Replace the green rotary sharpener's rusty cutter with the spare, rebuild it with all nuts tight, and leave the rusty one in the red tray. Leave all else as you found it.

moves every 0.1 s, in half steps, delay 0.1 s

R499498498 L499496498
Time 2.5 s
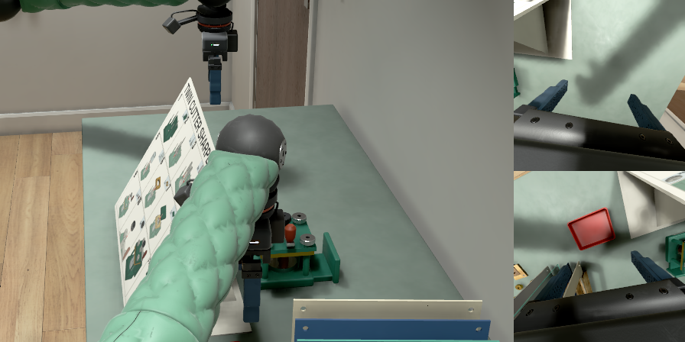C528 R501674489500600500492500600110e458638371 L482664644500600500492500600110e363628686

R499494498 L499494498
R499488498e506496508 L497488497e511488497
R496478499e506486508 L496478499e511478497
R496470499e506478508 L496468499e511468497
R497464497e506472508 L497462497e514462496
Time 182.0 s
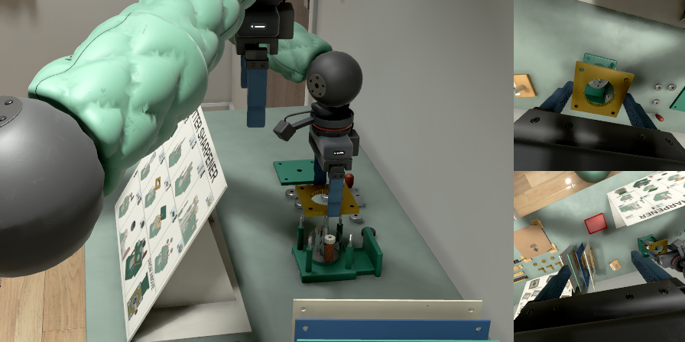C528 R501604489500600500492500600110e458567371 L533679563500600500484500599089e437595643

L488480553
L483490564e478502525
L482492574e472500529
L477492589e467504534
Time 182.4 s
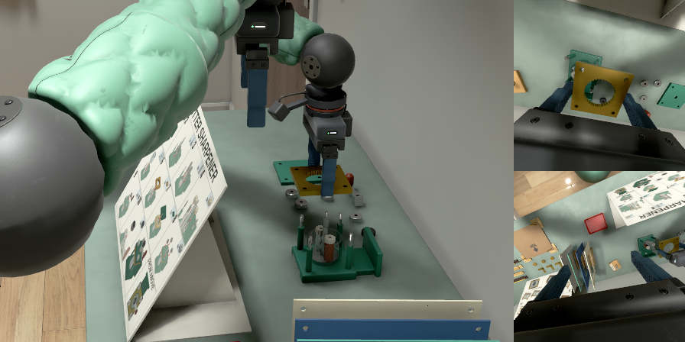C528 R501604489500600500492500600110e458567371 L530675576500600500484500599089e431593650

L475494603e459504540
L471496617e454504543
L472494615e455508539
L471490617e456502537
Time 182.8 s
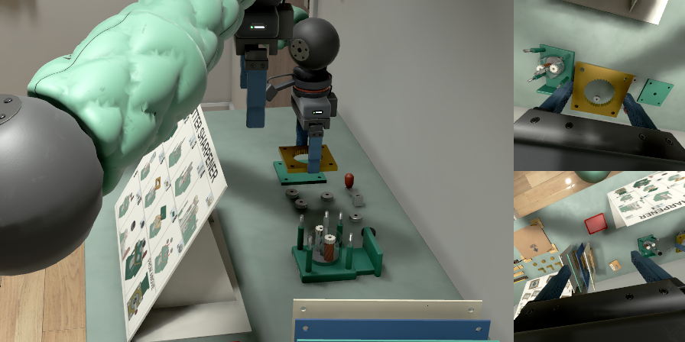C528 R501604489500600500492500600110e458567371 L525675598500600500484500599089e420593660

L469496610e457506533
L464494612e449504537
L455492608e443502537
L438496596e441504537
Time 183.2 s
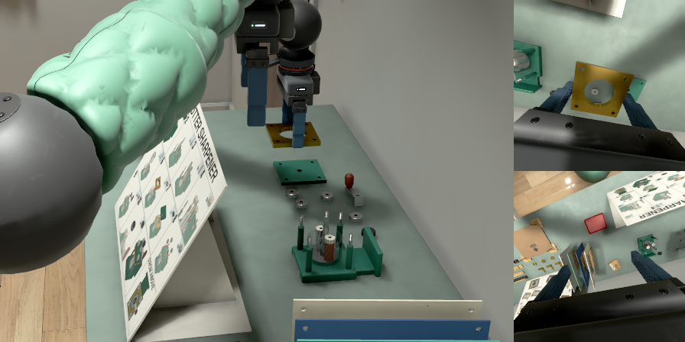C528 R501604489500600500492500600110e458567371 L519675621500600500484500599089e406592671

L425498584e435500537
L412518570e431508536
L412534555
L430564538
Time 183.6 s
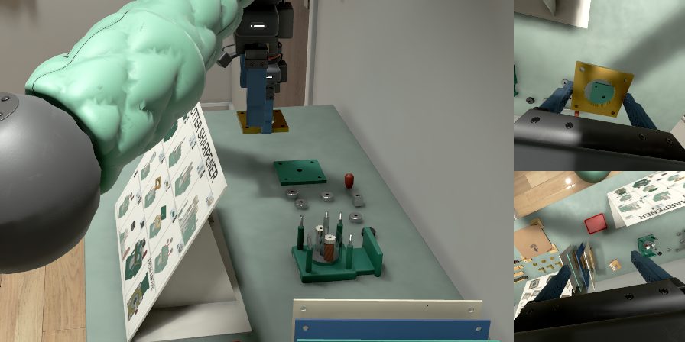C528 R501604489500600500492500600110e458567371 L503678638500600500484500599089e389592680

L458588523
L480602511
L493598502e532534484
L497580497e534528483
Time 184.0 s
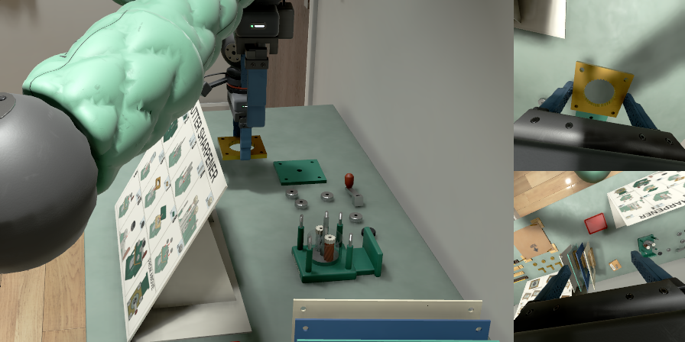C528 R501604489500600500492500600110e458567371 L496695643500600500484500599089e382597683

L499558498e534522483
L496536499e525522487
L496522499500500500514e522518488
L499508498
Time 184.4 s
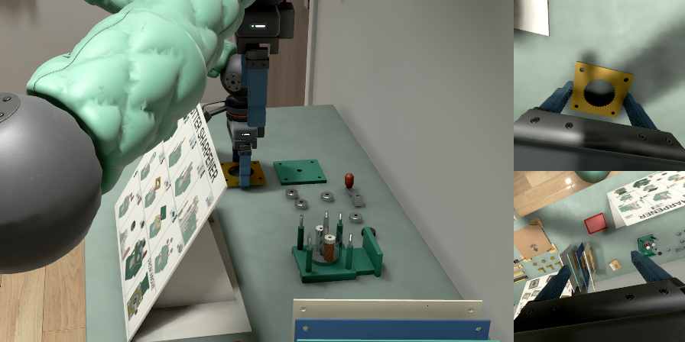C528 R501604489500600500492500600110e458567371 L496710643500600500483500599089e385601681

L499500498
hold
hold
hold
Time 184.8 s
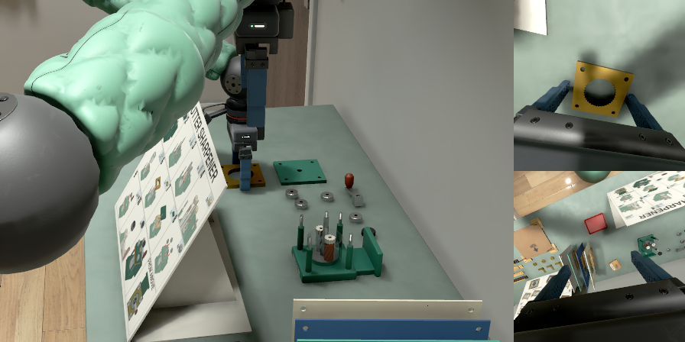C528 R501604489500600500492500600110e458567371 L496711643500600500484500599103e386602681

hold
L497476497
L497452497
L499422498
L499402498
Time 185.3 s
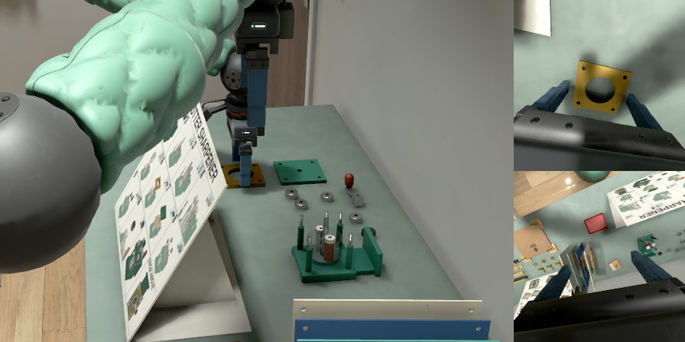C528 R501604489500600500492500600110e458567371 L495707643500600500484500599103e385601682

L504386495e497468503
L512390489500500500496e511470497
L534396479e538472486
L554410466502500501490
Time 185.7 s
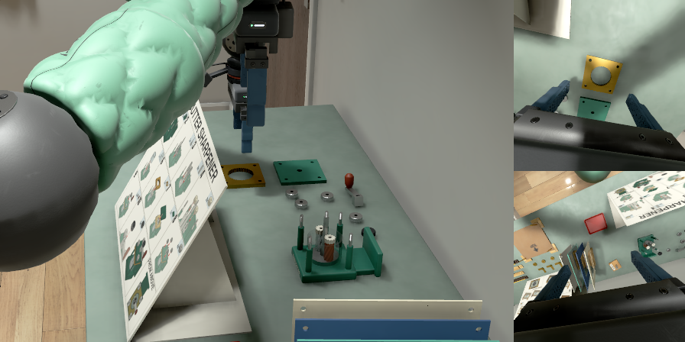C528 R501604489500600500492500600110e458567371 L497687642500600500484500599103e381594683

L572436448
L580458434500500500495
L574476422
L562482412e598500444
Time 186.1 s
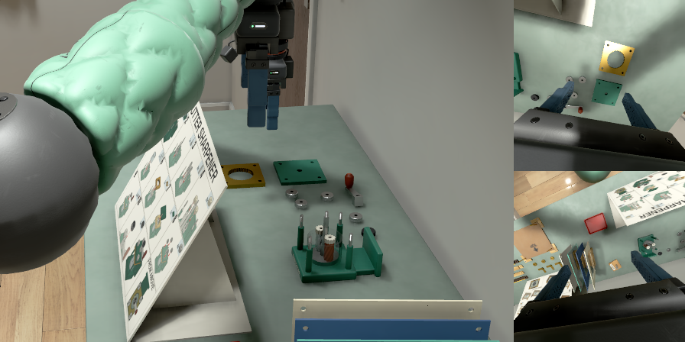C528 R501604489500600500492500600110e458567371 L511673633500600500484500599088e394591678

L547486399e588500445
L536488394501500498495e584504444
L527494391e580506443
L524498386e581510439
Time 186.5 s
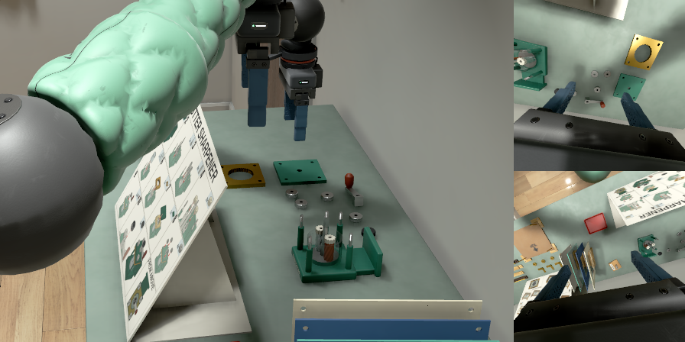C528 R501604489500600500492500600110e458567371 L522671614500600500483500599083e409590669

L523498388500500500500e577512438
L524498386500500500496e573514436
L523494390e572510434
L520496393e568512433
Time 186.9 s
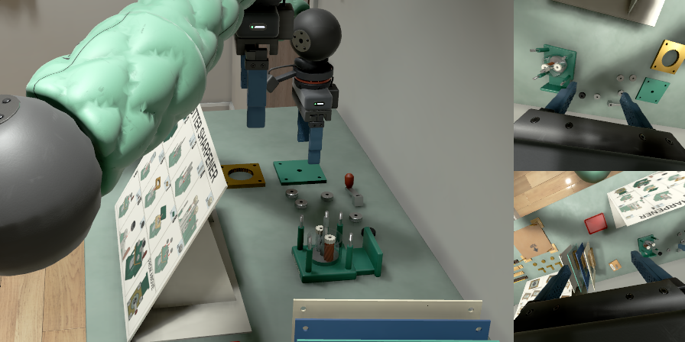C528 R501604489500600500492500600110e458567371 L527671591500600501483499599079e422591659

L516496413e558512440
L512496426500500500497e550510446
L510504440500500500500e542514452
L510508445e539516453
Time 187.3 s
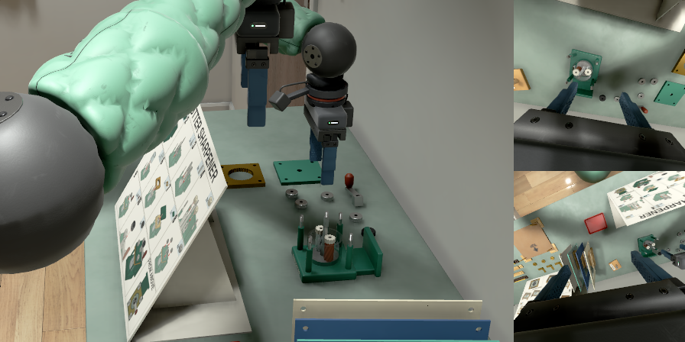C528 R501604489500600500492500600110e459567371 L531671574500600501483499599076e432591649

L509518457
L504534466
L501534482
L498530493
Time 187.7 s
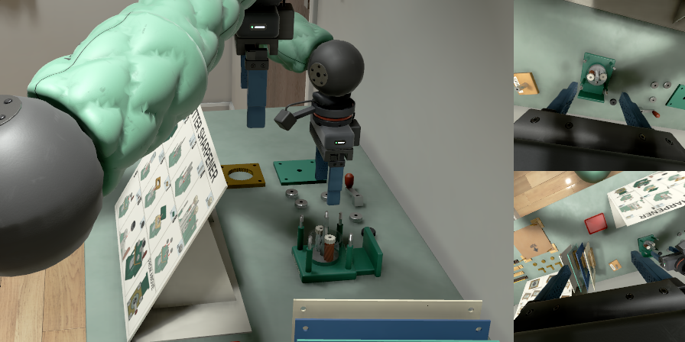C528 R501604489500600500492500600110e458567371 L533676563500600501483499599076e437594643

L496518501
hold
L498496499
hold
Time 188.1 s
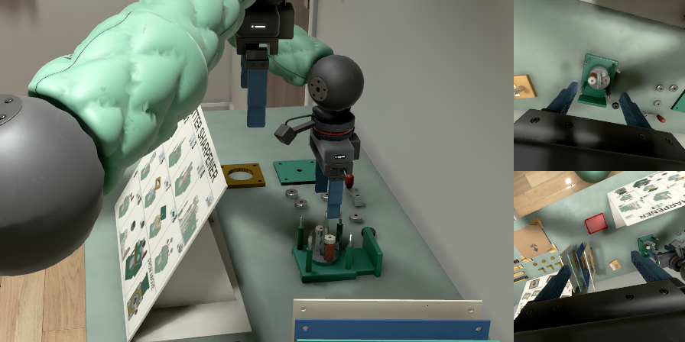C528 R501604489500600500492500600110e458567371 L533680562500600501483499599076e438596642

hold
hold
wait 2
L498510499
L498526499
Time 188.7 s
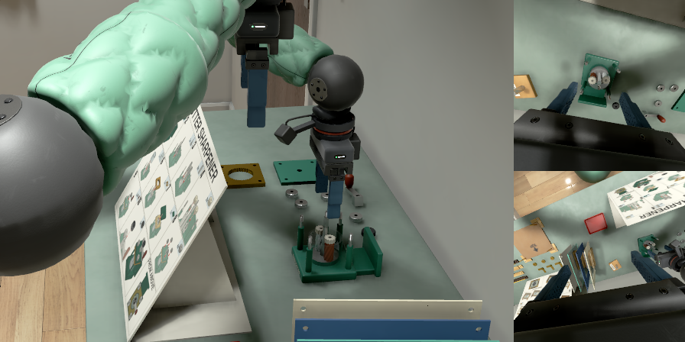C528 R501604489500600500492500600110e458567371 L533680562500600501483499599076e438596642

L498540499e512526481
L498544499e515526477
L498550499e513530479
L498554499
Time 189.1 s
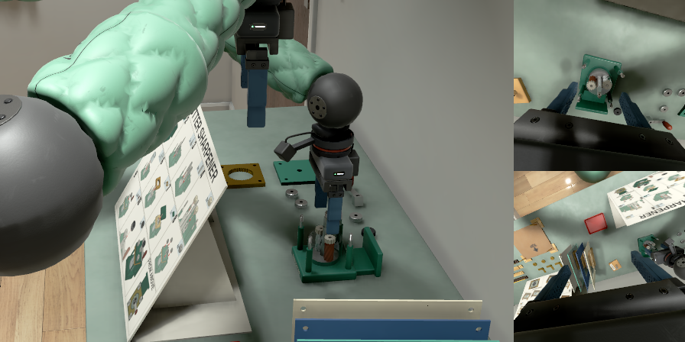C528 R501604489500600500492500600110e458567371 L533689562500600501483499599076e438599641

L498548501
L498538499
L498528499
L496520499
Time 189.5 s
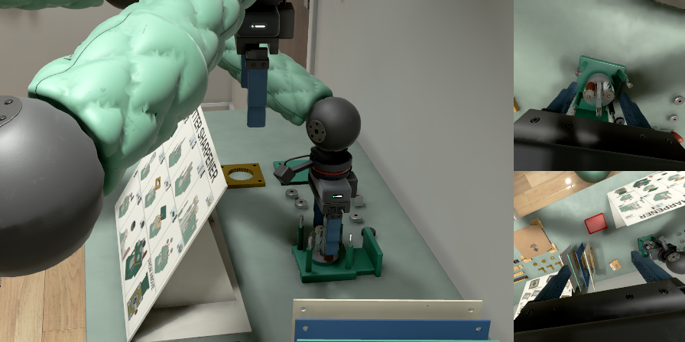C528 R501604489500600500492500600110e458567371 L533698563500600501483499599076e439604639

L498508499
hold
hold
L498498499500500500479
hold
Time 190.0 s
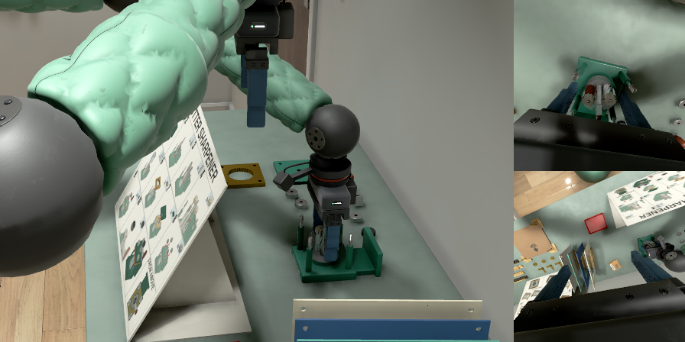C528 R501604489500600500492500600110e458567371 L533701563500600501483499599076e439606639

hold
hold
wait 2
L496496499500500500494
hold
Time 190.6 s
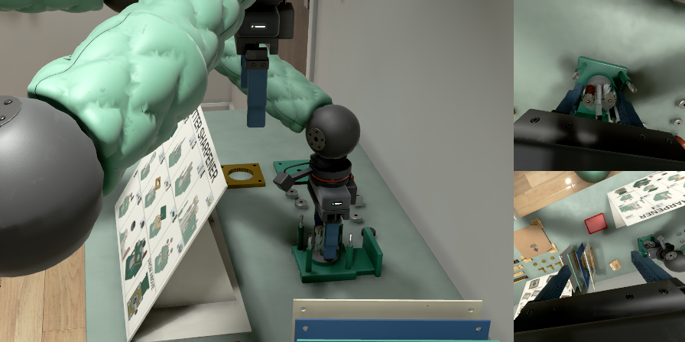C528 R501604489500600500492500600110e458567371 L533701563500600501483499599060e439606639

L498496499
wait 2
L498480499
L498462499e509486490
L498448499
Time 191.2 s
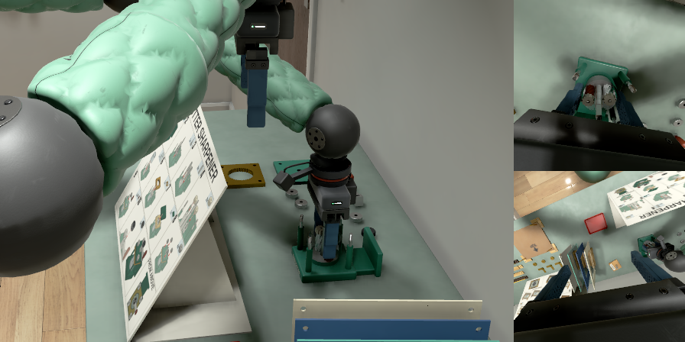C528 R501604489500600500492500600110e458567371 L533701563500600500483499599060e439606639

L499444498
L497444497
L498442499
L498432501
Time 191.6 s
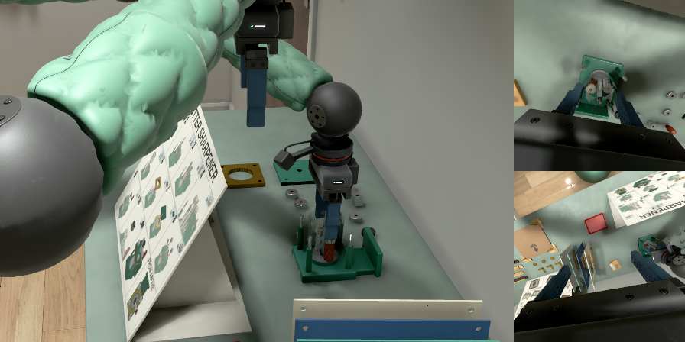C528 R501604489500600500492500600110e458567371 L533690562500600500483500599060e439601640

L498424501e506472495
L496424505e502470499
L494436513e499478502
L491462531500500500500e493492508
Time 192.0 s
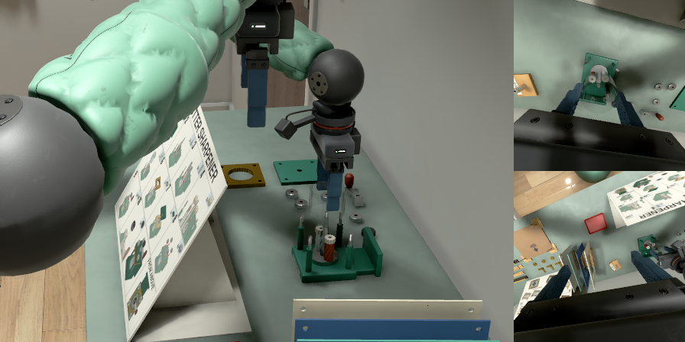C528 R501604489500600500492500600110e458567371 L533676563500600500483500599060e437594643

L487484544
L486500554
L482510559
L480514573
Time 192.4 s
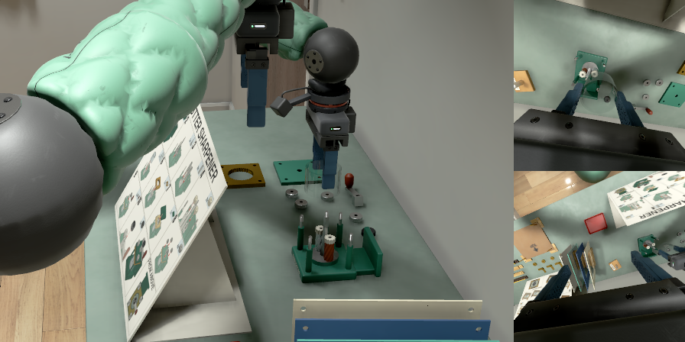C528 R501604489500600500492500600110e458567371 L531672571500600500484500599060e433592648

L477518589e467510534
L474522601e462512537
L473520605e460514536
L471522604e458514535
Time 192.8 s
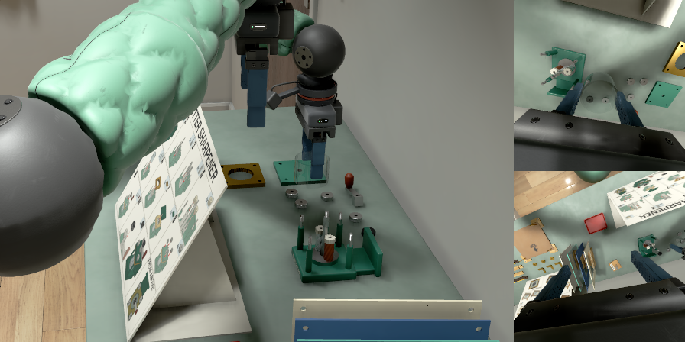C528 R501604489500600500492500600110e458567371 L527676589500600500483500599060e423593658

L472524608e459516534
L473524605e460518530
L474522607e463514526
L473522605e466512523
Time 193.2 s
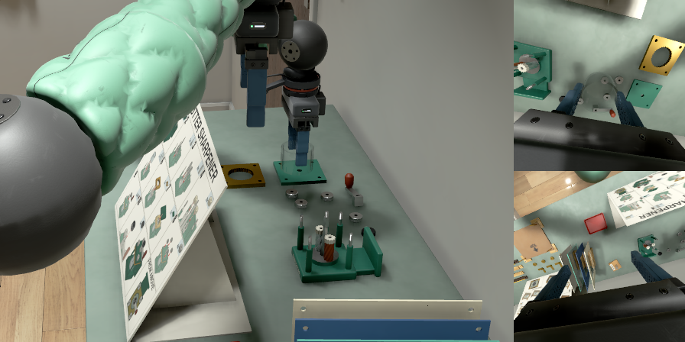C528 R501604489500600500492500600110e458567371 L522681608500600500484500599060e411595667

L472522608e461514524
L472520607e465514521
L472522607e468512517
L473524605e475514513
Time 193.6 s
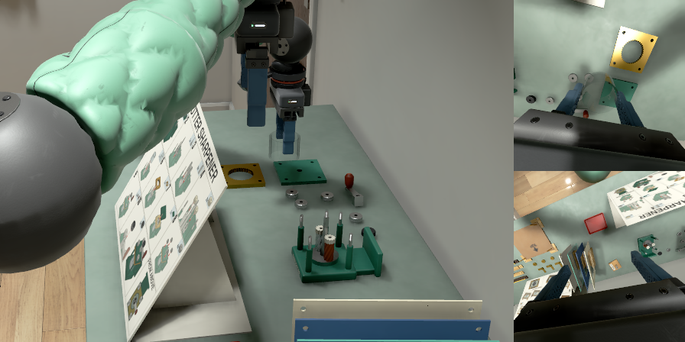C528 R501604489500600500492500600110e458567371 L516687633500600500483500599060e400596674

L473522603e480512511
L475520597
L479516585
L481514571
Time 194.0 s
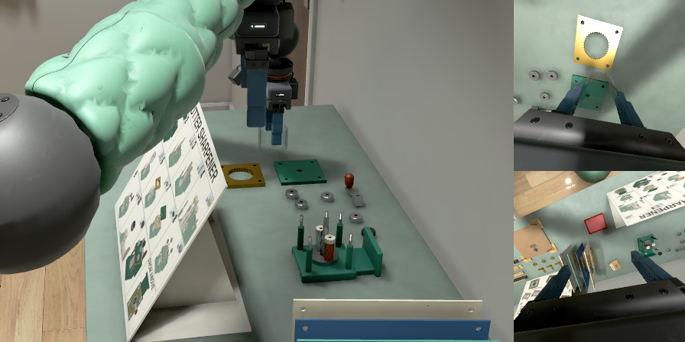C528 R501604489500600500492500600110e458567371 L512692652500600500484500599060e392597679

L483512556
L486516548
L487522542
L491532529e520516489
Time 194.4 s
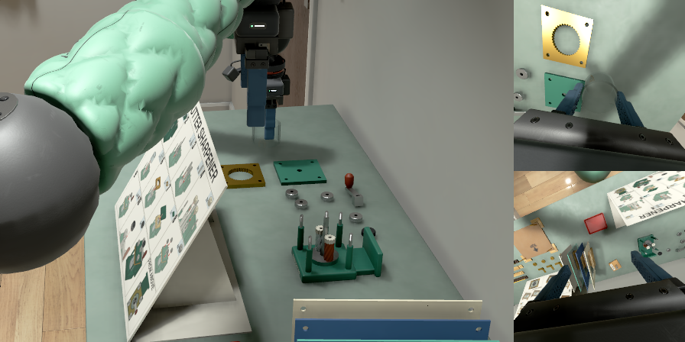C528 R501604489500600500492500600110e458567371 L509696666500600500484500599060e388599680

L493540515e523516486
L497532503
L498520499500500500516
L498508499
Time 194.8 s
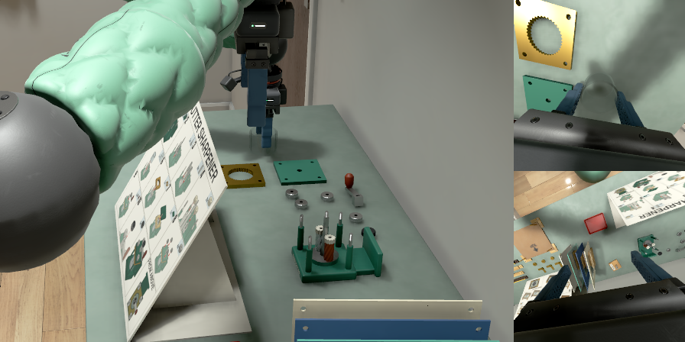C528 R501604489500600500492500600110e458567371 L507703672500600500483500599060e389601680

hold
hold
hold
hold
L499496498
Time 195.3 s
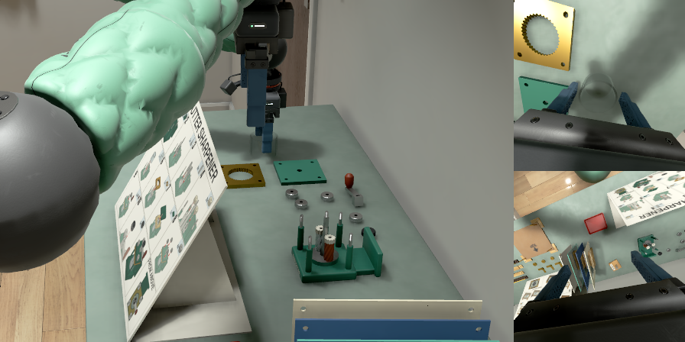C528 R501604489500600500492500600110e458567371 L507706672500600500483500599076e389602680

hold
hold
L499494496
hold
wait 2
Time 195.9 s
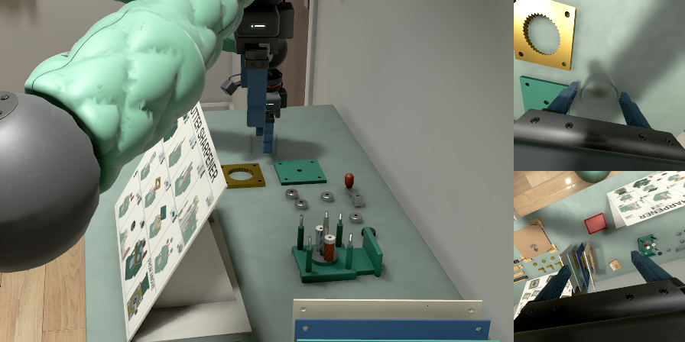C528 R501604489500600500492500600110e458567371 L507706672500600500483500599076e389602680

L497476497
L497456497
L500442494501498498500
L500442485500494500497
L504454474500488500500
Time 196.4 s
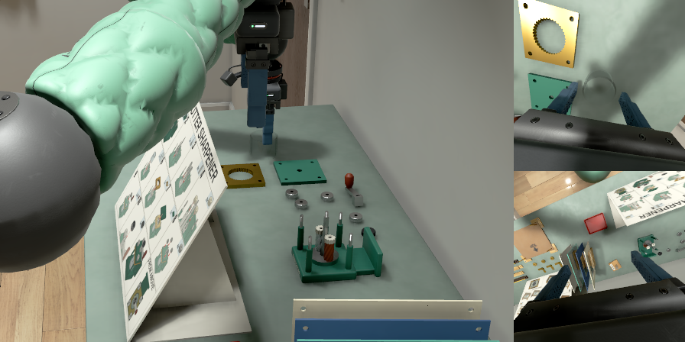C528 R501604489500600500492500600110e458567371 L507701672500600500483500599076e387600681

L507468462500484500500
L509480457500482500500e534496485
L512482453500480500496
L513482441500474500500
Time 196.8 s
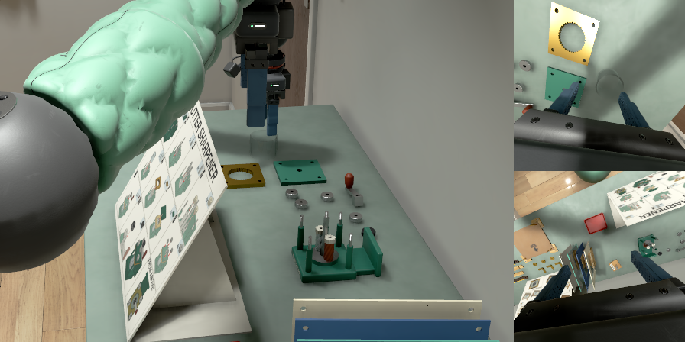C528 R501604489500600500492500600110e458567371 L509693665500600500473500596073e388598681

L513482429500468500496
L515480421500464500500
L517480415500462500496e552502474
L519480416500462500500e552502472
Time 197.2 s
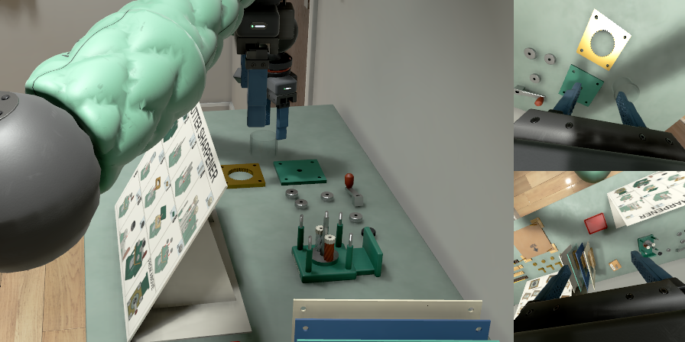C528 R501604489500600500492500600110e458567371 L512690652500600500453500588065e392597678

L519480416500462500497e550500471
L517480415500462500500e555502469
L517482417500464500496e553504468
L519478416500464500500e557506465
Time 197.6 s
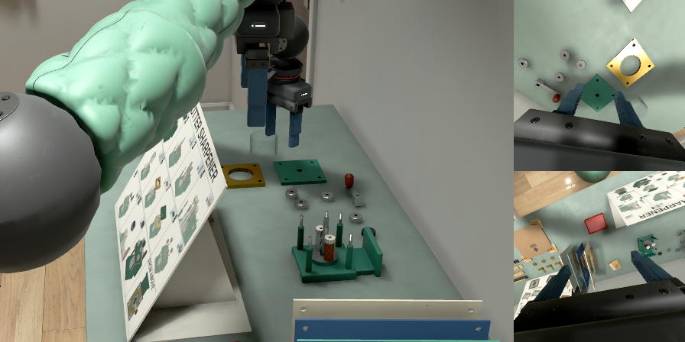C528 R501604489500600500492500600110e458567371 L516686635500600500431500572058e400596675

L519476416500462500497e557502463
L516480417500462500500e555504462
L517480415500462500496e556504460
L517482415500462500500e554506460
